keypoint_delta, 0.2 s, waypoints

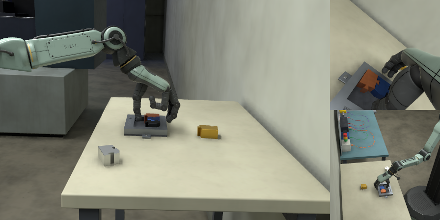R -20 294 1030, 3 100 1, 100 -3 6, 74, tips 19 10 149, 31 103 150, 8 102 150, -13 48 79. Camera 1195, 1 26 97, 100 -5 0

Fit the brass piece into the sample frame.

R500499500496500500504500500t500499500i500501500m500501500r500500501
